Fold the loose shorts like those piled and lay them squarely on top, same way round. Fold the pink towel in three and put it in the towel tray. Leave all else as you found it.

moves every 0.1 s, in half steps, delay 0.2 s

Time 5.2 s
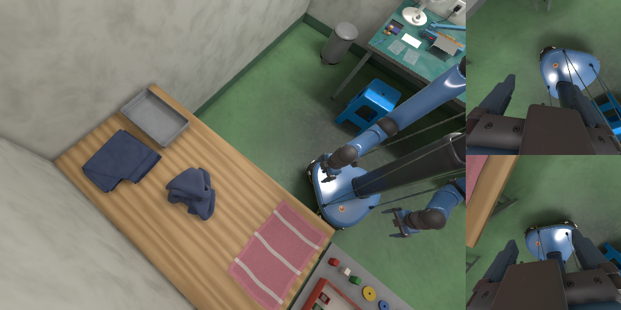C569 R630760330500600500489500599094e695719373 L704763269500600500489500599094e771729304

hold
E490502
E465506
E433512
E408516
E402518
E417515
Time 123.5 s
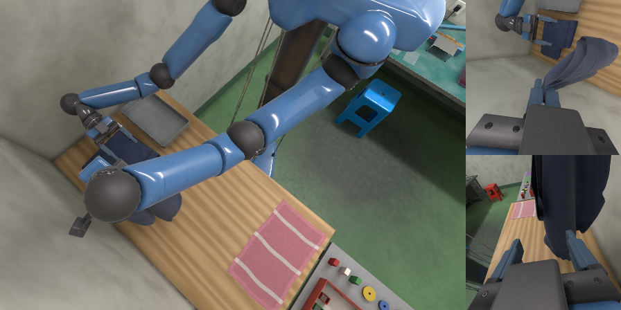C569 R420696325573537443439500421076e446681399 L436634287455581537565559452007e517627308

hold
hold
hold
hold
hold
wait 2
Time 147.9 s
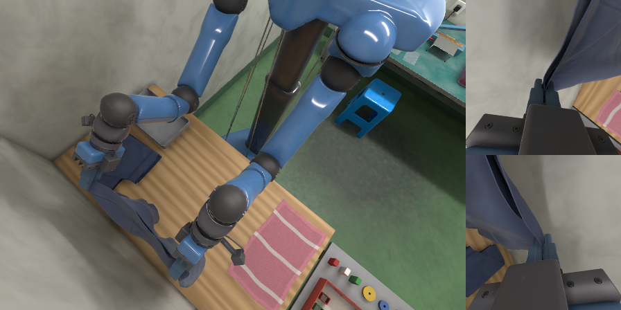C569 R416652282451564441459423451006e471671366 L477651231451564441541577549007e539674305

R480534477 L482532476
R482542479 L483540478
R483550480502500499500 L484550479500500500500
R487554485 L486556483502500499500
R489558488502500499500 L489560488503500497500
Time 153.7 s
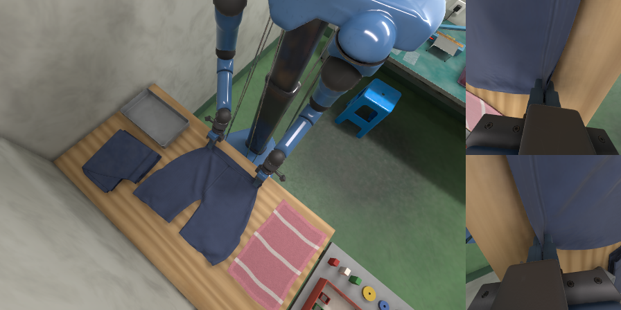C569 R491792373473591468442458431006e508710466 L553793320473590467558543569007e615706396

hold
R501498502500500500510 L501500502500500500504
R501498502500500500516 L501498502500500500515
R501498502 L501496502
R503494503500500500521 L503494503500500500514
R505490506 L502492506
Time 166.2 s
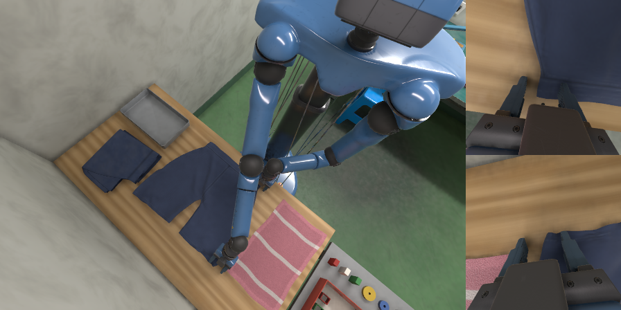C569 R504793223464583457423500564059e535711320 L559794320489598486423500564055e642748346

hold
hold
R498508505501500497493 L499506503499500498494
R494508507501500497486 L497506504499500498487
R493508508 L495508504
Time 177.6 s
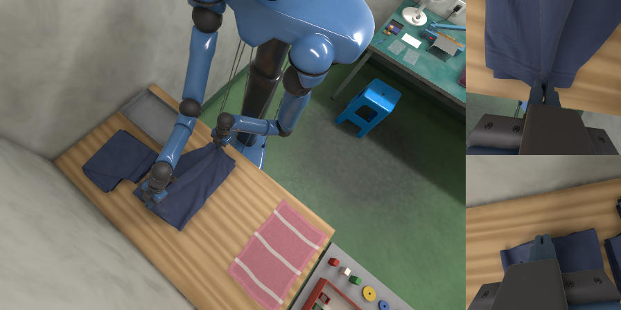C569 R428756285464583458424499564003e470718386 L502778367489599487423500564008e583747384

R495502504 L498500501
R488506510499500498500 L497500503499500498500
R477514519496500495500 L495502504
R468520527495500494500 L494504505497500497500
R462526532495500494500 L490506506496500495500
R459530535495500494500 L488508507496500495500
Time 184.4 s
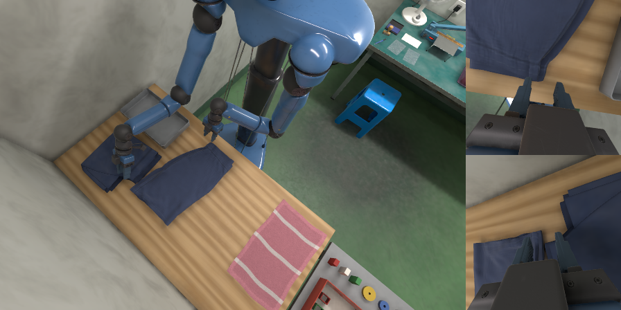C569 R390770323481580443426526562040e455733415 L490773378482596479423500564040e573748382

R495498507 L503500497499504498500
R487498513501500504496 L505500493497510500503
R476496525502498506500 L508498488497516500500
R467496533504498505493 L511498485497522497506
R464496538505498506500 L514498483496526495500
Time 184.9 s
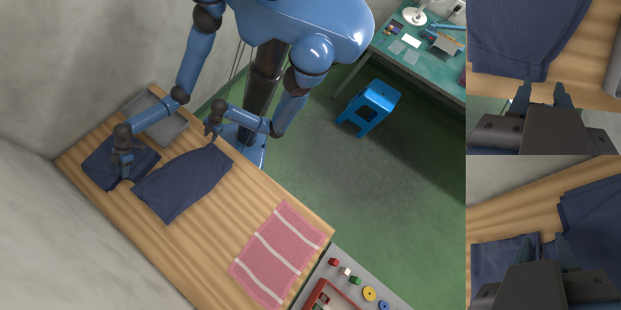C569 R388769325479580444425524562040e455734416 L491773377482596479427501568040e574748382

R461496540505498509500 L516500482496528495509
R461496540505498509496 L516500482496528495500
R460496539505500509493 L517498483495528497500
R461496538505500509500 L516498482495528497500
R461498538505498509496 L516500482496528495505
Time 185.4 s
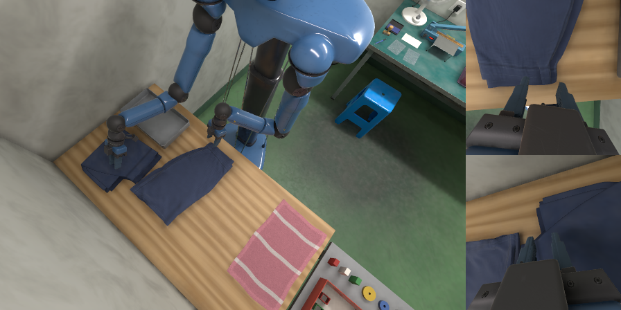C569 R378768336475581447422516561026e452734419 L495773372480596481446506584049e579747382

R461500538505498509500 L517500483496528495500
R461500535505498509496 L517500483496530495503
R461498535505498509500 L517500483495530497500
R461498535505498509497 L517498483495528497503
R461498535506500508500 L518498485496528495500
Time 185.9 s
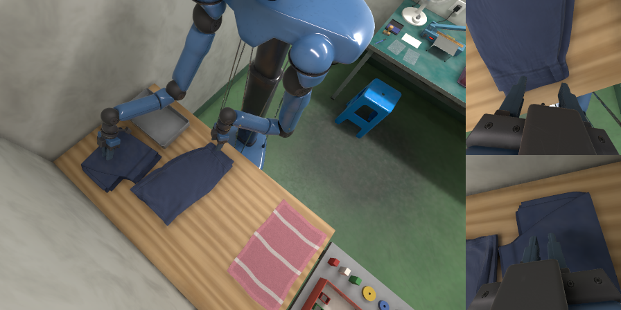C569 R367768346469581450420507560018e449734422 L499773368479596483472511595057e585747383

R463500531505500506500 L520500486496528495503
R463502531503498503500 L518500485496528495500
R465504529501498502495 L518500485496528495503
R464504532500498500500 L518502485495528497500
R466508531 L518502485495528497503
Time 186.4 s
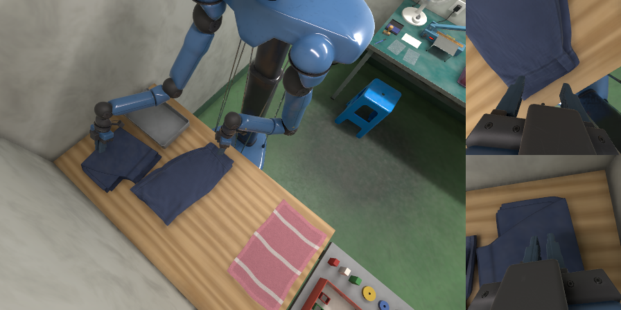C569 R356768355465581453419500559010e445732424 L504773363478596485499515599066e590746386

R466508528500498500500 L521502485496528495500
R466510528 L521502485497528497500
R466512528500498500500 L518502485496528495500
R468514530500498500497 L518504485496528495505
R466516528 L520504483495528497500
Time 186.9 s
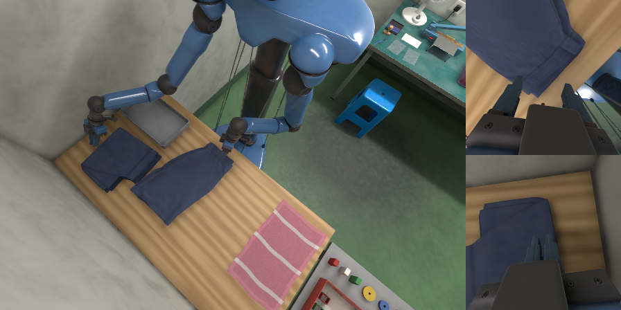C569 R348770362466581452418500558010e439729426 L509773359478597487524518595069e594744390

R466518528498498501500 L521504485495528497503
R468516527498498501496 L520504486496528495500
R472516526500498500495 L520504486496528495500
R474514522 L518504487497524497500
R480512517 L512502490497518497503
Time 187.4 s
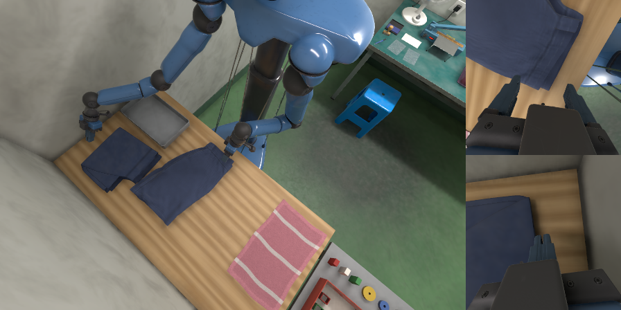C569 R339775370467581451417500556003e432725429 L514774355478597489549520585077e595744394

R488508510 L508502494497512497500
R495504507 L505502496499506498500
R497500503 L503500497
hold
hold
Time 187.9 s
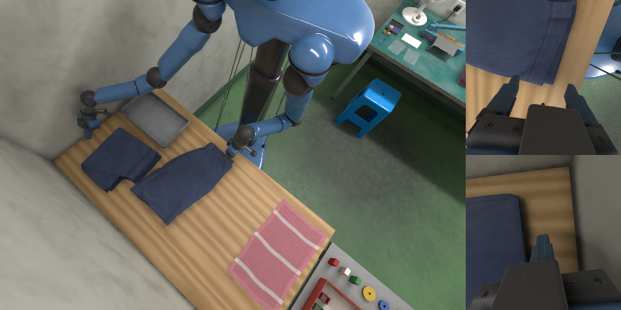C569 R334778374467581451417500556000e428722430 L518775353479597491562520575080e595743397

hold
R507516489
R512532480
R514538476
R511538475
R512538477
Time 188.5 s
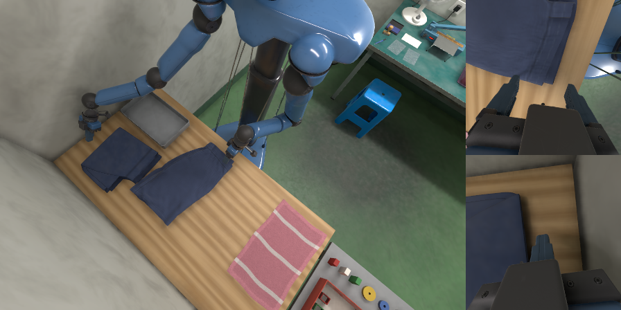C569 R335782372467581451417501556000e428721429 L518775353479597491562520576080e595743397

R513534478
R511522485
R509506489
R508500494
R508498494
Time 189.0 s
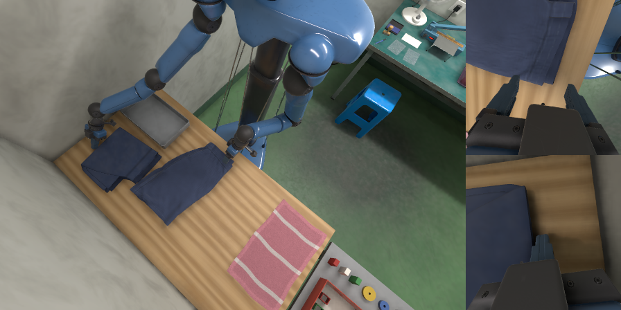C569 R338791366467581451417500556000e427720425 L518775353479597491562520576080e595743397

R508498494
R508500494
R509500495
R510500494
R509500492
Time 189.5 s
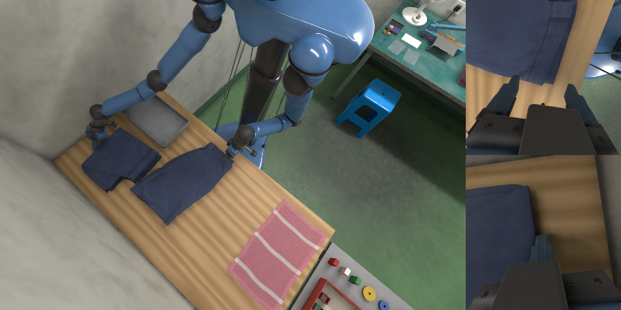C569 R340791364467581451417500556000e429721425 L518775353479597491562520576080e595743397

R509500492
R509500492
R508500494
R505500496
hold
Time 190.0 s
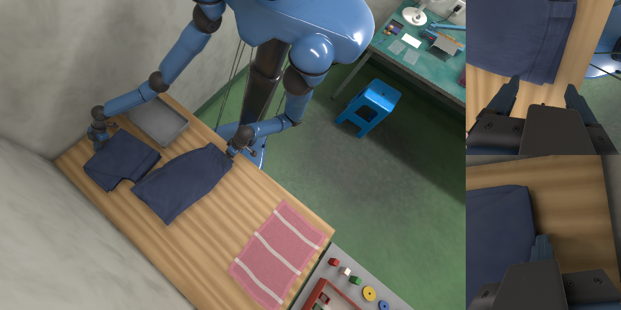C569 R342791362467581451417500556000e431723424 L518775353479597491562520576080e595743397

R495498504
R491490511
R494462515
R503436516
R508424516
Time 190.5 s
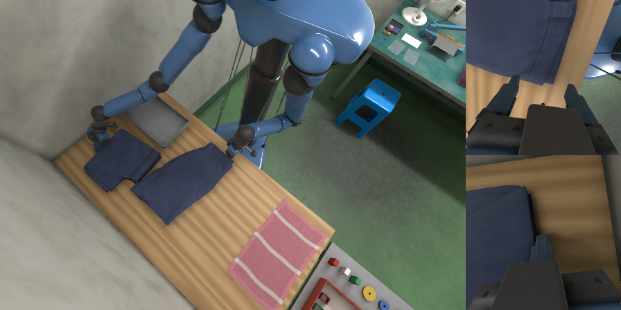C569 R342790363467581451417500556000e431723425 L518775353479597491562520576080e595743397

R507426515
R503454510
hold
hold
hold
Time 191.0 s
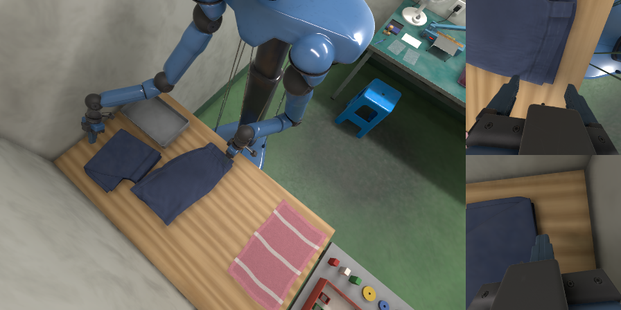C569 R343773367467581451417500556000e435727428 L518775353479597491562520576080e595743397

hold
hold
hold
hold
hold
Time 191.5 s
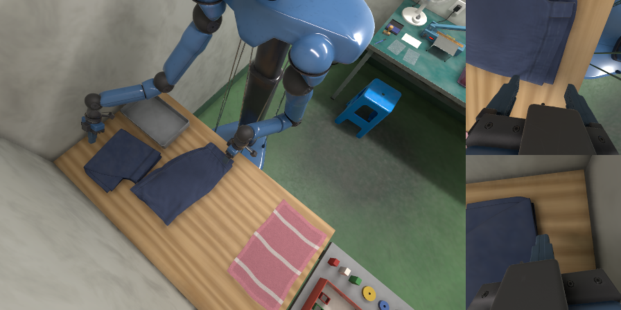C569 R343773367467581451417500556000e435727428 L518775353479597491562520576080e595743397

R507498499501496502500
R518494500504494502510
R536490499504490502508
R551488499505484503511
R564488499508480504500
R572486499509478505517
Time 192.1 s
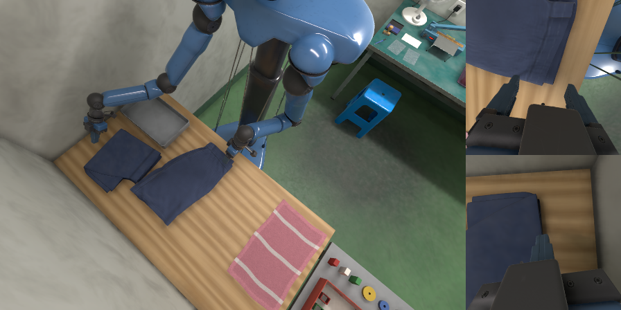C569 R348772366469581451414498551000e438729429 L518775353479597491562520576080e595743397

R575486500509476505500
R577488498508476504513
R577490498508476504500
R578490500508476504506
R578490500509478505500
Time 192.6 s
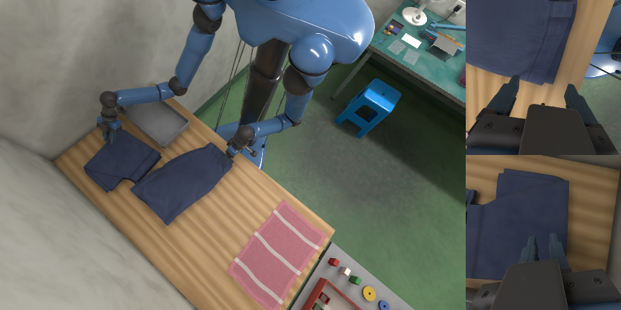C569 R368768366476584452405490531023e450737431 L518775353479597491562520576080e595743397

R578492500509478505505
R579494501508476504500
R579496501508476504506
R579498501508476504500
R579498501508476504504
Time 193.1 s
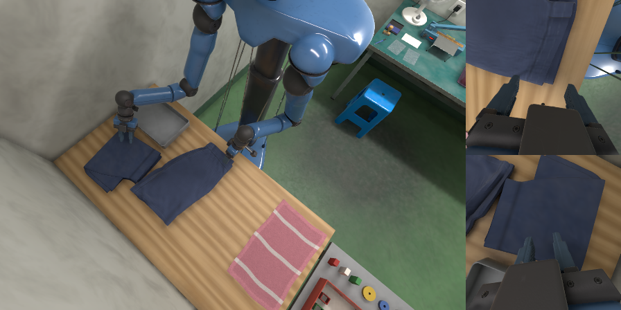C569 R388766366481587454402484511034e462742435 L518775353479597491562520576080e595743397

R578500503508478504500
R579502501508480504504
R579502501508480504500
R581502503507480505504
R581502503507480505500
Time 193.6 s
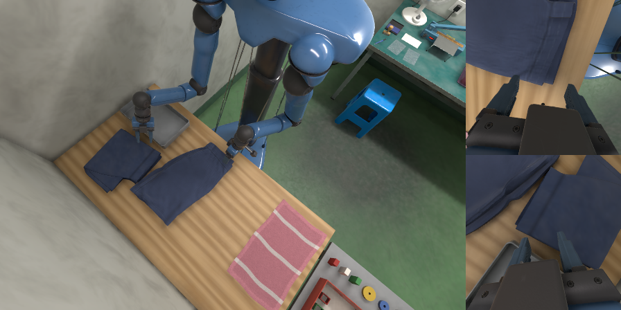C569 R412766367487590458403480486048e473746439 L518775353479597491562520576080e595743397

R581504503508480504504
R582504505508482504500
R582506505508482504504
R582506505507480502500
R582506505507480502504
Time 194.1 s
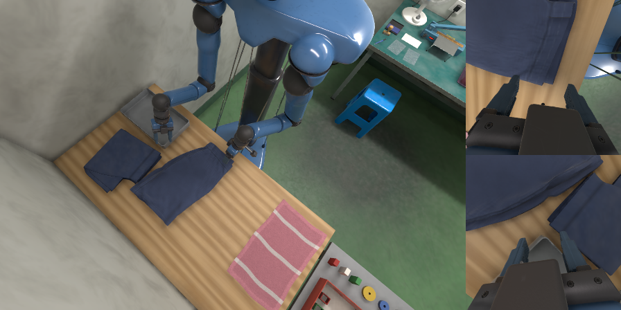C569 R435767368490592463408477467060e484747446 L518775353479597491562520576080e595743397

R582508505508480504500
R583510506508480504504
R583510506507480502500
R583510506505480503504
R583510506507480505500
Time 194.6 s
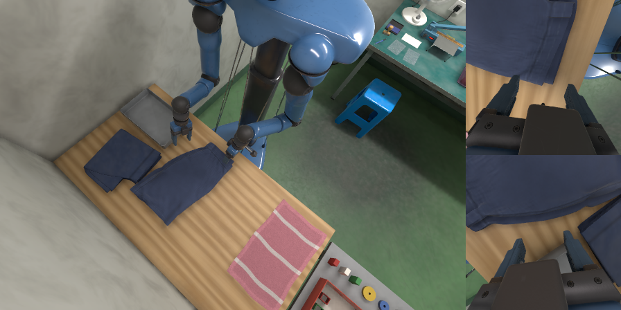C569 R457769370493595469417477449068e489748454 L518775353479597491562520576080e595743397

R585512505508480504504
R585514505508480504500
R585516508508480504503
R576514507507482502500
R565512506506484501500
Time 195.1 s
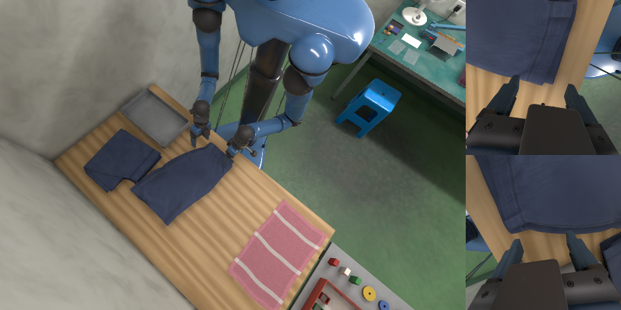C569 R481773371493596474430477433079e488747460 L518775353479597491562520576080e595743397

R547508503503490500500
R528506503503494500500
hold
R503500500
hold
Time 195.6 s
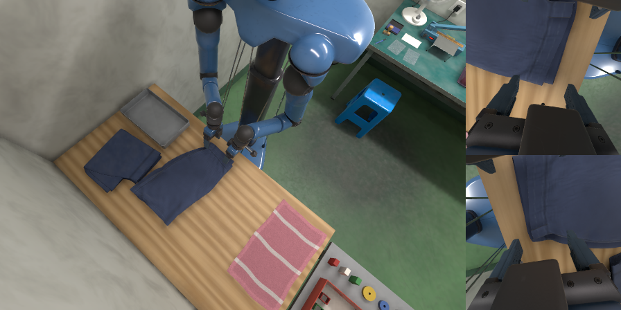C569 R494775372494597477437479425079e487747460 L518775353479597491562520576080e595743397

hold
R501526504505500496492 L502526499503500497496
R502550509508500494483 L503550497508500494492
R501560510509500492500 L502560496511500491500
R501558510509500492500 L502558496511500491500
R501550507509500492500 L503550497509500492500
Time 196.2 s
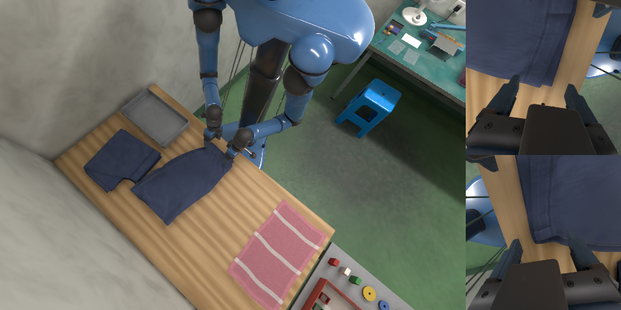C569 R494781373497598480437483424077e487747461 L518781352481598494563517576080e594743397

R500538503506500495500 L502538499508500494500
R500524500502500496500 L500524500
R500516500 L500516500
R500512500 L501512502
R500512503 L501510502
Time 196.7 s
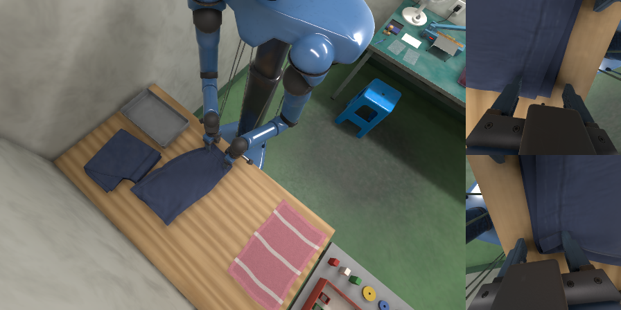C569 R494793375503599487436492423062e487747461 L518793352488599501563507577072e591744396

L500506500
hold
hold
hold
R497508500501500502493 L497504497498500501492
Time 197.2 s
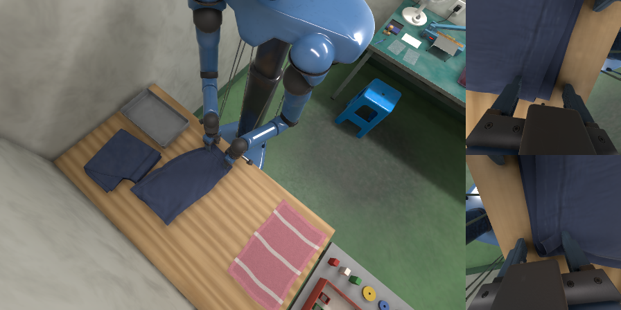C569 R494794375503599486436492423062e487747462 L518794352488599501564507577072e591744396

R495506497500500503486 L495504494498500501484
R493506495 L492504491497500503500
R491506492497500503479 L491504489497500503481
R491506489495500504500 L491504489497500503500
R494506492497500503490 L492504491498500504490
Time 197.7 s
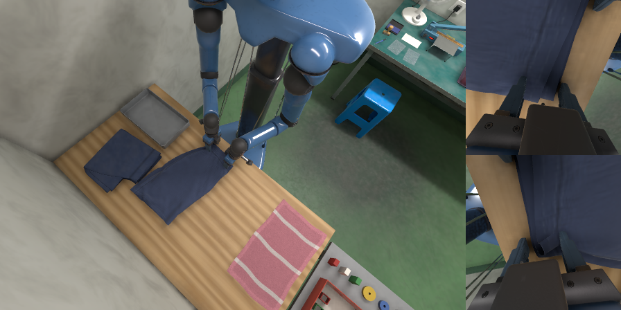C569 R494794374503599487436491424048e487747461 L518794351487599500563508577050e590745396

R492506491495500504490 L492504491498500504490
R492506491495498504492 L492504491497500503490
R492506491495498504500 L491504489495500504490
R492506491494500505491 L492504491495500504493
R492506491 L492504491494500505500
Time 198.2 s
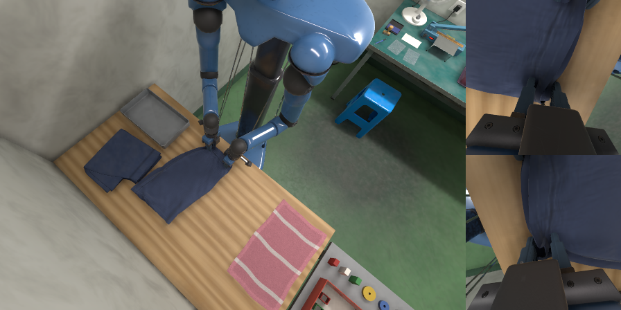C569 R493794372500599483437487424027e487747461 L516794349485599498563512577029e590745396

R492506494498500504492 L494502492494500505490
R491504492 L492504491497500503490
R492506494500500500493 L494504490500500500492
R492506494500500500493 L494502490500500500493
R493506495501500502495 L495504491500500500493
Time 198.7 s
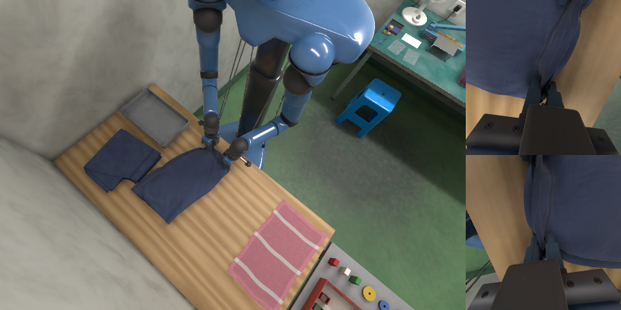C569 R491794370497598480437482424011e487747461 L514794347481598493563517576015e591744396

R495506497501500502495 L496502493
R494506499501500502495 L499504496499500498495
L499506496499500498495
hold
L500506497
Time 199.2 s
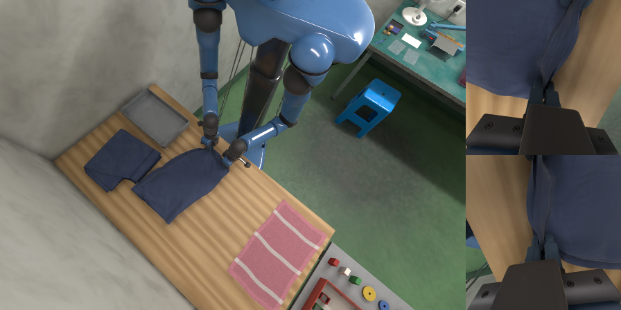C569 R491794369497598479437482424011e487747461 L513794346480598493563518576007e589745395

hold
R497506500
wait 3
R494498499500500503500 L499498496498500501500
R493492498498500504500 L499492496497500503500
R495484497495500504500 L498484494496500501500
R495478497495500504500 L496478493494500502500
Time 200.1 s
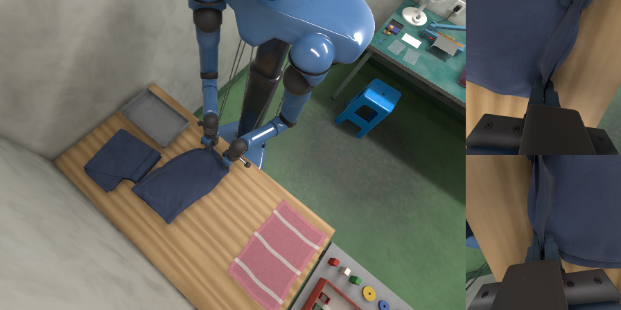C569 R490793369496598478438481424010e487747461 L513793346479598492563519575006e589745396

R495472494495500504500 L495472494494500505500
R494468492495500504500 L495470494494500505500
R491464489494500505500 L493466488494500505500
R487462485492502509500 L487462485492500506500
R482456479492500509500 L483456480491500508500
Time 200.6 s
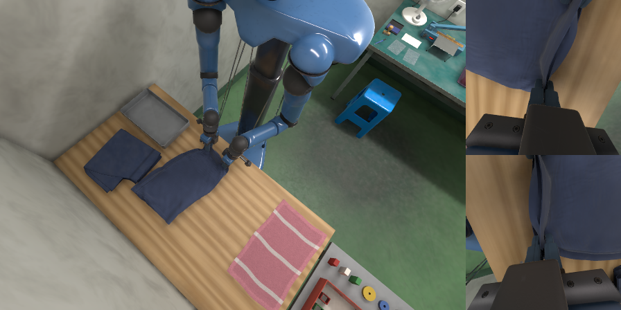C569 R489786368493596474438475425010e487747461 L512786344476596488562525574006e590745396

R478448474491500508500 L479450475491500508500
R476444471491500508500 L477446472490500506500
R474444469491500508500 L476448471490500506500
R482466481 L486468480494500505500
R494488492
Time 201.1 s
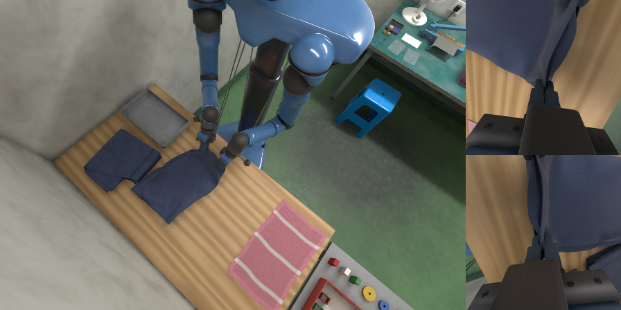C569 R483773361486593466441464428010e487748456 L506773338470593480560535572006e586746393

L500498500
hold
hold
hold
R500502500
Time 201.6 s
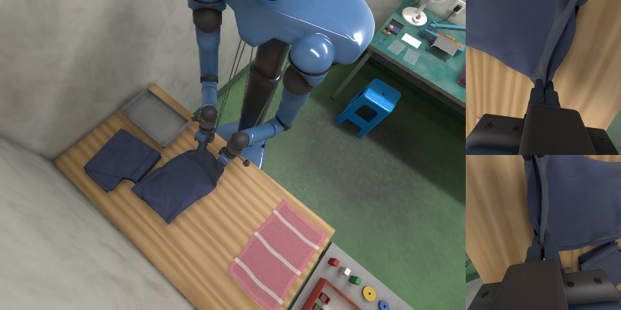C569 R482770359485592465441463428010e488748453 L505770336468592478559537571006e584746392

hold
hold
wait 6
R495494497498500501500 L496494495
R488486489 L490486488
R479474475 L481474477498500501500
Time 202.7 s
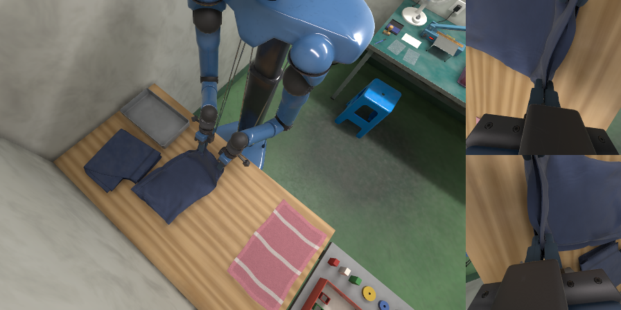C569 R482770359485592465441463428010e488748453 L505770336468592478559537571006e584746392

R471464465498500501500 L472464466497500503500
R463458455 L465458459
R458456449498500504500 L460458452498500501500
R455460446 L458462449497500503500
R454468448497500503500 L458470449
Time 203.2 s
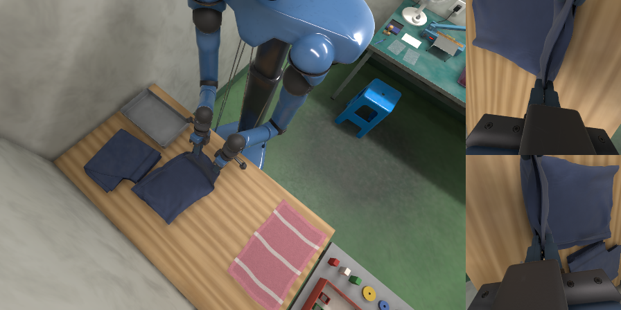C569 R475762352484592464441461429010e487747443 L499763329467592477559539571006e574748385

R454476448 L459478451
R455484446500500500500 L459484451
R455486446502500499500 L456488451
R454488448 L456490451500500497500
R452490446502500499500 L458490449
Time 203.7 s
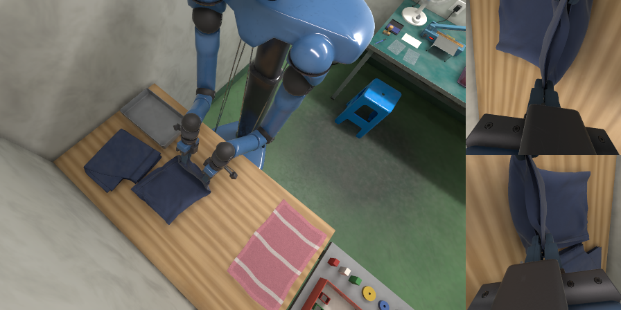C569 R463755337483591463442460429010e484744425 L487755315466591476559540570006e558746372

R454492445 L456492448
R451492444502500499500 L456494448500500500500
R450496443 L455496446502500499500
R451500442 L452500446
R448508441 L451506444
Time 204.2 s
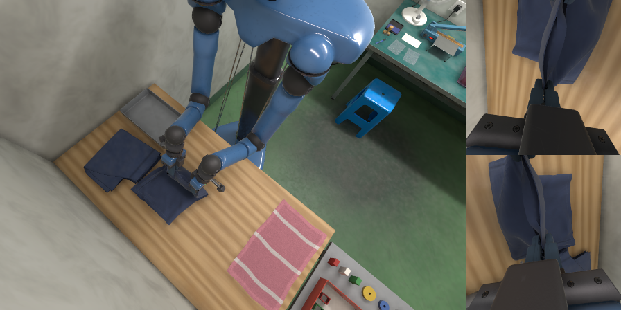C569 R449752322484592464441462429010e477737410 L475754301468592477559538571006e545741359

R447514440 L451514442
R447520440 L451520442
R453524443 L455522446
R459524451 L460520452
R472518466 L472514466
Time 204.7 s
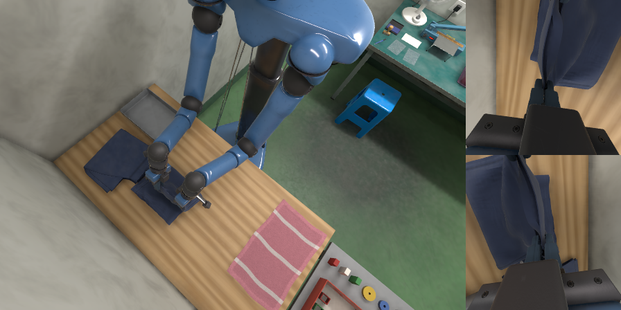C569 R435755305484592465441463428010e469727397 L461757285469592478560537571006e534733348

R483510480 L485508482
R494502492 L494502492
hold
L501498502
hold
